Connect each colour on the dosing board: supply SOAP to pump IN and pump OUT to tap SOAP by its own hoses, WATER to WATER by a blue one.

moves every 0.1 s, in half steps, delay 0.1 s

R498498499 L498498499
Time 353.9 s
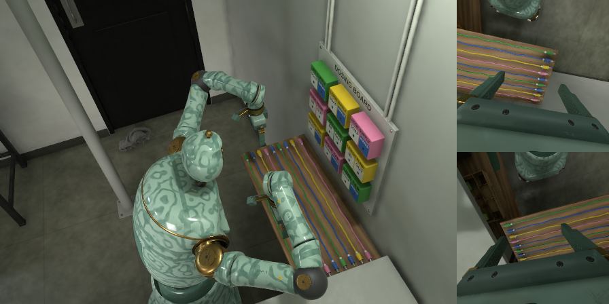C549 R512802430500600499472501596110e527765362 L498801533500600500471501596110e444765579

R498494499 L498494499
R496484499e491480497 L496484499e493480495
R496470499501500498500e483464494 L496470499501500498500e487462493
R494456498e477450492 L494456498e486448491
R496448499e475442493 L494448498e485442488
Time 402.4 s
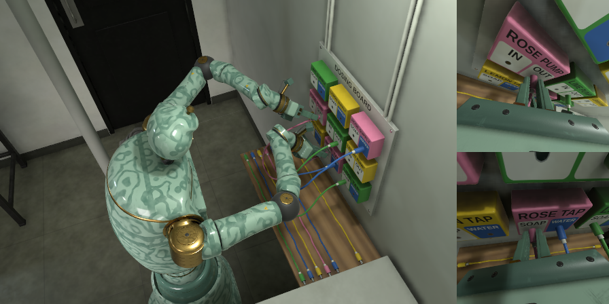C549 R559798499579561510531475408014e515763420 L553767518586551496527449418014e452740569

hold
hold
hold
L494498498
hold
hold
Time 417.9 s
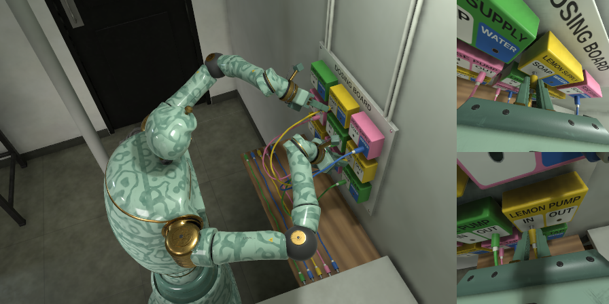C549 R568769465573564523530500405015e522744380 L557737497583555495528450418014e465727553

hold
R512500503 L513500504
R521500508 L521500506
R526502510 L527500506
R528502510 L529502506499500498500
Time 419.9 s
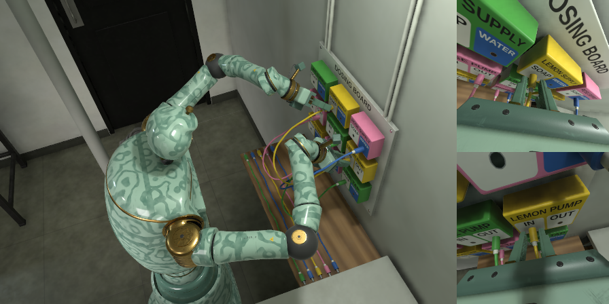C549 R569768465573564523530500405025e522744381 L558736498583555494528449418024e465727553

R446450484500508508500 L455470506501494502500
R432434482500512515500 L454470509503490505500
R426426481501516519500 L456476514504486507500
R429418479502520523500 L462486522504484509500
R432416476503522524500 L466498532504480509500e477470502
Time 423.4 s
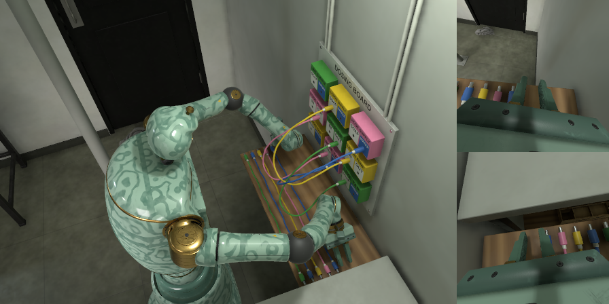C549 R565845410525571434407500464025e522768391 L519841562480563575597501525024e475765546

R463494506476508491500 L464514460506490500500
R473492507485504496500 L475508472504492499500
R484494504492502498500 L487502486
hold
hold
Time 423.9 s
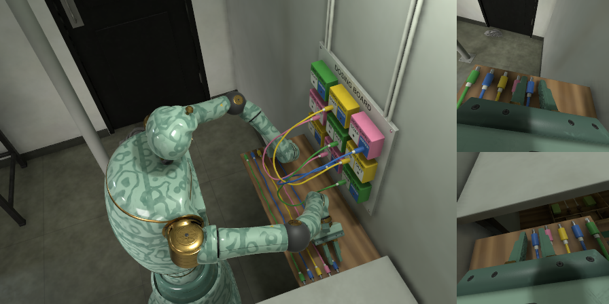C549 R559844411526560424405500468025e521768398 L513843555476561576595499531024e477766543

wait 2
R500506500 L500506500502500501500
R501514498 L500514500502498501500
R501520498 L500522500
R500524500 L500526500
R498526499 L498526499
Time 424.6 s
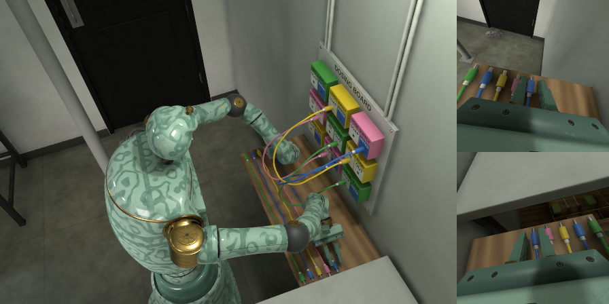C549 R560846411526560424405500468025e520771399 L513846556475560576595500532024e477768542

R498524499 L498524499
R500514500 L501514498e497520497
L500504500
R498500499
L498500499
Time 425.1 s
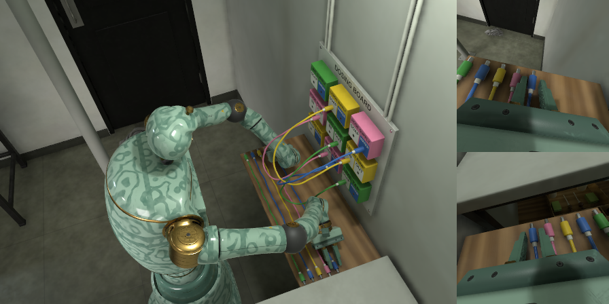C549 R560851411526560424405500468025e519775400 L514851556475560576595500532024e477773540

hold
R500498500500500500476 L498500499500500500476
hold
hold
hold
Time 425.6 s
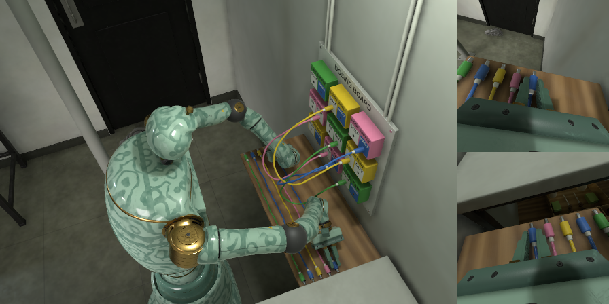C549 R560851411526560424405500468015e519775400 L514851555475560576595500532014e477773540

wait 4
R500500500
hold
hold
R499490502 L499490498
R499478504 L501478496
R500466506502498499500 L508466494498502499500
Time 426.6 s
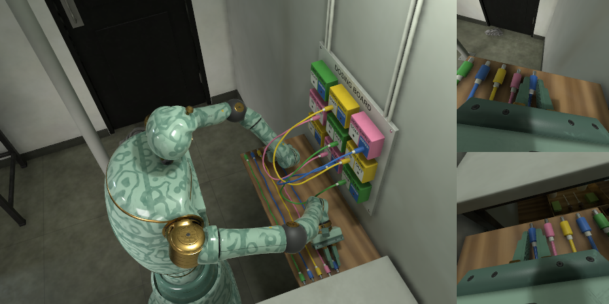C549 R560850411526560424405500468015e519773400 L513850555475560576595500531014e477772541

R503462511505496497500 L517458492495504496500
R516466515512490493500 L534460497488510492500
R531476515518482489500 L555468505482514489500
R531482515523478486500 L565472513481518486500
R524480517523476486500e508470452 L566474515479520486500
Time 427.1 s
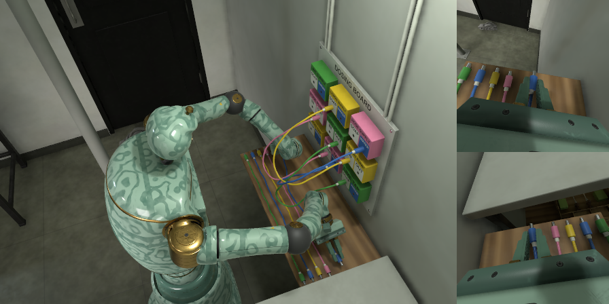C549 R564842414537565434409510459015e522766392 L523840555485569571597497524014e475765546

R501480517522474488500e506468450 L558474517477524485500
R477478516522472490500 L545474517477526485500
R444478515521472493500 L526476512481526486500
R421476514518472497500 L509480505483526487500
R408472515513474500500 L492482500487524488500
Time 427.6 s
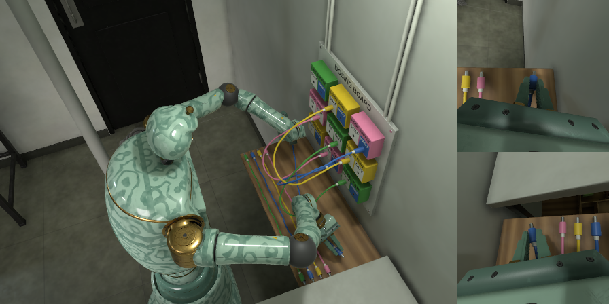C549 R558837419557572461424528441015e522758378 L534834559508581558599488503014e468761556

R403466518508476502500 L482482497491524489500
R405456520504480507500 L478478491492522491500
R412446524501480511500 L475474486494522492500
R419436528500482515500 L473470484496520493500
R424428532497482516500 L474468482496520491500e461480528
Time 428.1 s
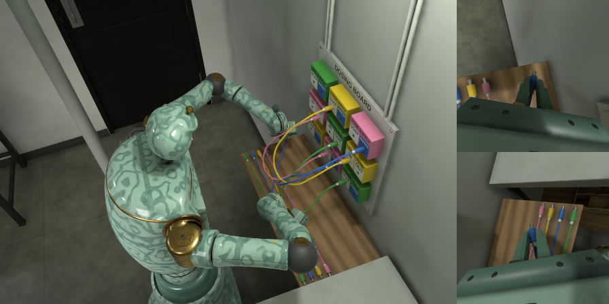C549 R534825425559578479437529428015e522747376 L529828557527584548596478483014e455757568

R432420532497484516500 L476464483498520491500
R439414532497484516500 L480460482498520491500
R444410529498482514500 L483458480498520493500
R449408527498482514500 L485454479498520493500
R455404526499482512500 L488450478498520491500
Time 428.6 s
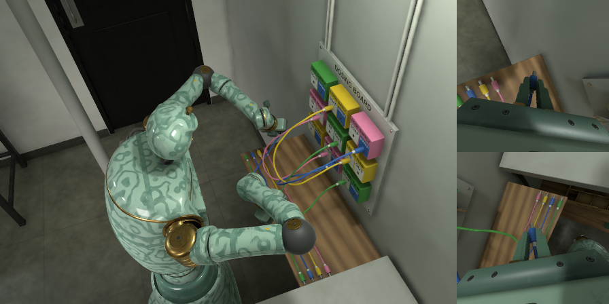C549 R518805432552584486445521419015e520732379 L524819552541582540590471467014e447753573

R461402526500480508500 L492450477500520492500
R467398526502478507500e473444484 L495448476501520490500
R476396526505478504500e475456480 L497446474501520490500
R489394530506478500500 L502446471501522490500
R505394535506476495500 L505448468501524490500
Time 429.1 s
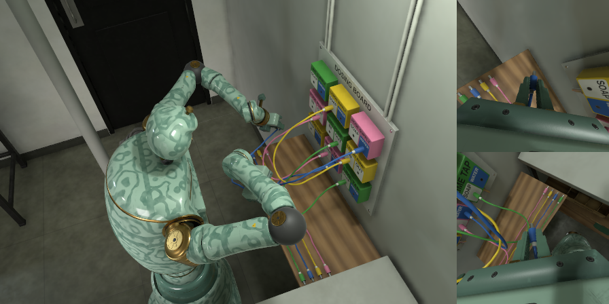C549 R508776440548588499462520410015e512713376 L522804545556577530578464449014e438749576

R521398542509476492500 L510452465501524490500
R535404545510476488500 L513458462500522487500
R550412550511476484500 L518466459501522488500
R563422556514476481500 L521474458501522488500
R574434561514476479500e528544517 L527486456502522486500
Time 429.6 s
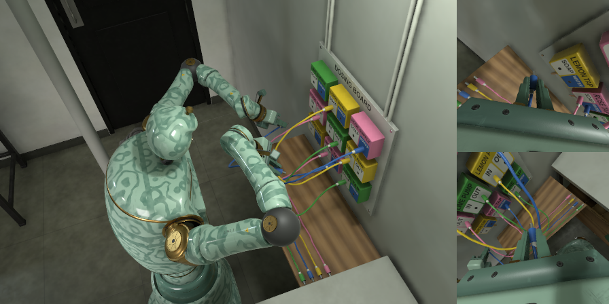C549 R517751452555582517485529406015e511712374 L526793535569570518561457433014e437747576

R581446565517478478500 L530496455502522486500
R588458569517480476500 L534504454502522486500
R590470570517480476500 L539512453503522484500e526514491
R591482568519480476500 L541518452503520484500
R589490567519482478500 L545520453502520486500
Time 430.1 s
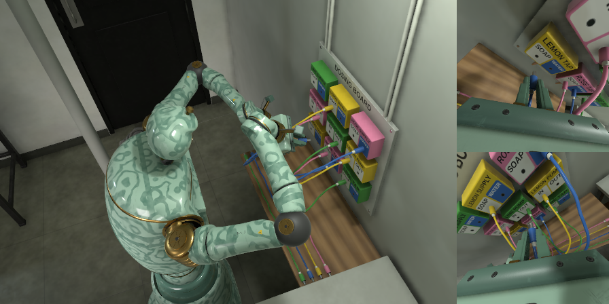C549 R539739470564566539511543410015e519730382 L535794523580560504540452422014e445751574

R581496557516486482500 L544520463501516488500
R569498549513488485500 L541514474499512489500
R545500530 L529506487500506494500
R525500514505498497500 L518502497
hold
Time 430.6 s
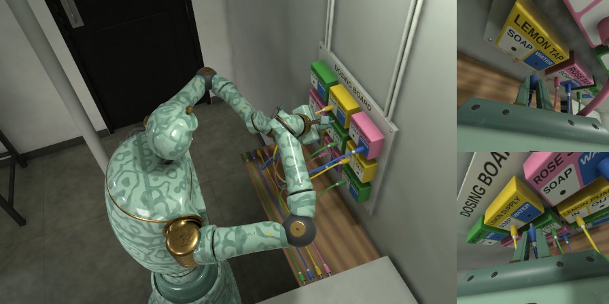C549 R556738482566554552525549417015e522740388 L545798515584554496528450418014e450755570

L502500501
hold
R500500500
hold
hold
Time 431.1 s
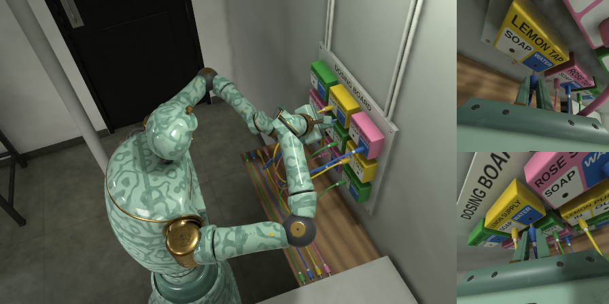C549 R557739482566553553526550417015e522741388 L546798515584554496528450418014e451755570

hold
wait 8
R501500502501498498500 L502498501501500498500
R505502504501498496500 L505498504
R512500503 L511498505
R515498504 L517498505
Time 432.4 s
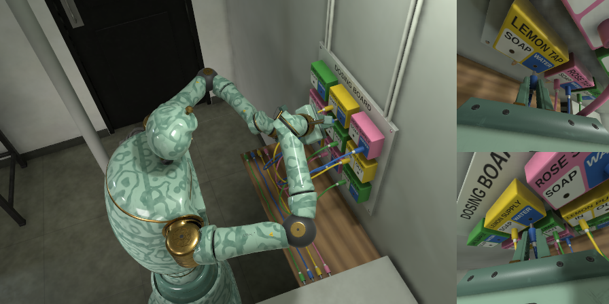C549 R557739483567552553527550418015e522742388 L547798516585553496527450418014e451756570

R519498508 L521500506
R519500506 L519500506
R512500503 L512500503
hold
R506500502 L506498502
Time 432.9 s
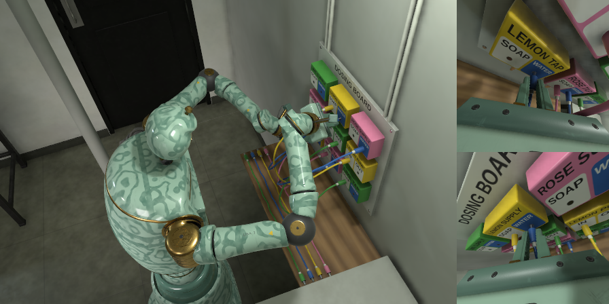C549 R561739484567552553527550418015e522742390 L551798517585553496527451417014e453755569

hold
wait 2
R513500504 L513500504
R521502508 L521500506
R526502510 L527502508
R528502510 L531502509
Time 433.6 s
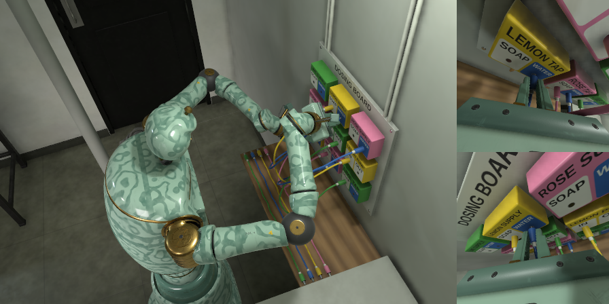C549 R562739485566552553527550417015e522743390 L552798517585553496527451417014e454755569

R528504510
R522504509 L523502507
R507502504 L508500502
R498500499 L498498499
R496500499 L496498499
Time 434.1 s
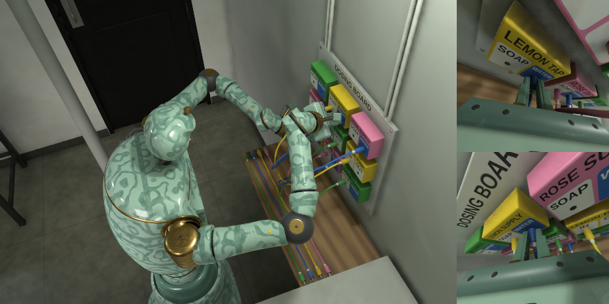C549 R564739485566552553527550418015e522743391 L553798518585553496527451417014e454755568

hold
hold
hold
R498500499500500500510 L498498499500500500510
hold
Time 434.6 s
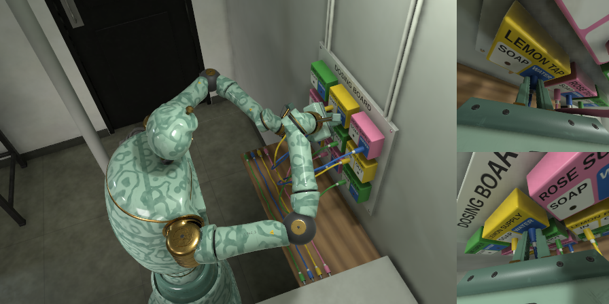C549 R564739485567552554527550418015e522743390 L553798518585553496527450417020e454755569

hold
hold
R495496496 L494496500
R488490490 L485490500
R473480478498502499500 L472482504500498500500
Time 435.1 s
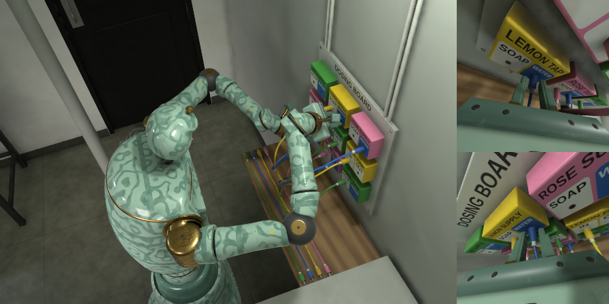C549 R563739485567552554527550418025e522743390 L552797518585553496527450417024e453755569

R457470461496506499500 L457472512499494502500
R443466444494514500500 L452470523501488504500
R437468430489522503500 L453472534503484505500
R435480416484526504500 L456478543504478507500e473476513
R435492408484530504500 L458488550504476509500e476478510
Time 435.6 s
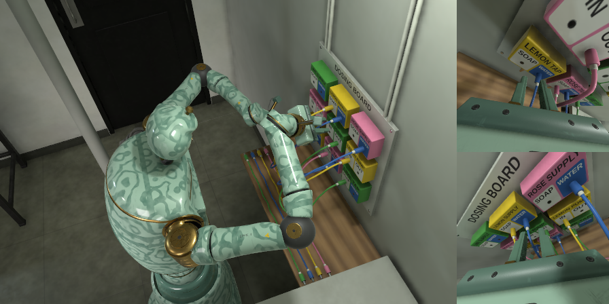C549 R550731471572555542517545413025e521733383 L541790524584555505536452420024e446752573

R441504402484532506500 L462498553504474509500
R446518401483530508500 L463508556506472508500
R452532399483532508500 L466520559505472510500
R459544398485532508500 L468528559505472510500
R465558405485532510500 L469538562505470510500
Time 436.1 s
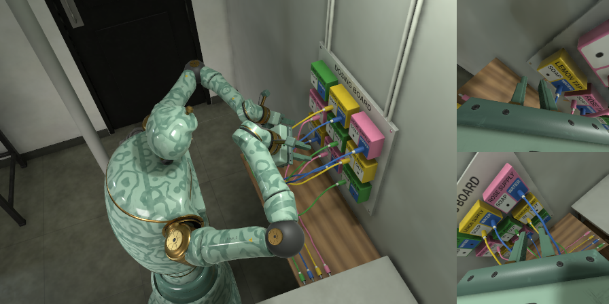C549 R535737442578562511488533406025e509714366 L531793541574561529560459431024e439750576

R476572412485532510500 L472546561505468510500
R487582421486534511500 L472552561505468510500
R495592430489532509500 L473554557505470510500
R501598440489530509500 L476556555507470510500e514512494
R504600449490530507500e520522510 L477556550507470510500
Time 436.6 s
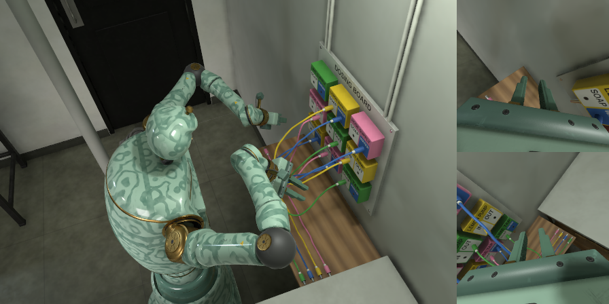C549 R531757423573567486462522410025e506711360 L524805555559565548579467448024e439753576

R505600454492528506500 L478556546506472508500
R506600458493526504500 L478558541504472507500
R503600459495524503500 L477556537504472509500
R503604461495524503500 L478556533505474510500
R502606463496524501500e532558526 L480556527505474510500
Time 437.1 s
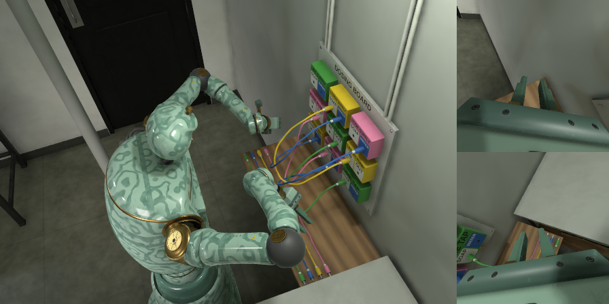C549 R533784411564568464440515421025e512719364 L518821567538566565592477469024e443758574

R503604468496524501500 L479556521504474509500
R505604470496522499500 L480552513504474509500
R506604473496522499500 L480550505505474510500
R511604476494524500500 L481546494505472510500
R518600482494526500500e518576530 L482542484505472510500
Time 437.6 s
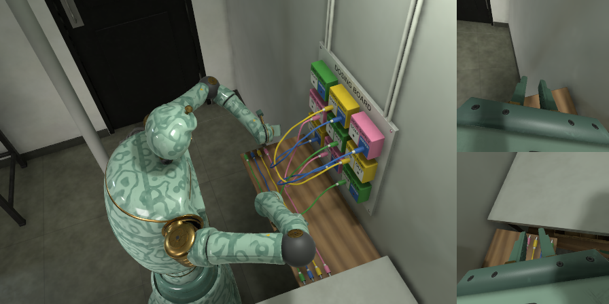C549 R535813403555565448425512435025e520735372 L513836571515565574599486492024e451765569

R528596491493526502500e514582529 L480536469505472512500e552522459
R540592499493528504500 L480528455505470512500
R550580513492530506500 L481514444505468512500
R555566526491530508500 L481508438505468512500
R549548531493526508500 L485502446504474509500
